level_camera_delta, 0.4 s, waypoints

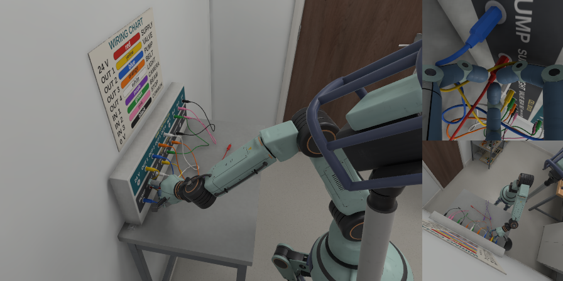R -201 757 646, -64 55 54, -7 -74 67, 12, tips 0 -15 132, 12 7 131, -11 8 132. Base. Camera 829, -1 64 77, 100 2 0

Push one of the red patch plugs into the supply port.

R500500500500500500515t500493500i507504503m495502500 B500500500
